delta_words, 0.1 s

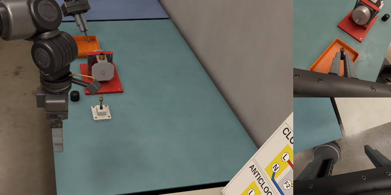R -163 631 792, 0 100 0, 13 0 -99, 110. L -214 767 1660, 41 73 -54, -78 -2 -62, 10. Camera 868, 4 55 83, 100 -7 0

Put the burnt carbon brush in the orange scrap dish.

R near 1 L left 5 down 12 away 13 tipnear 1 cw 1 tipright 2 close 10
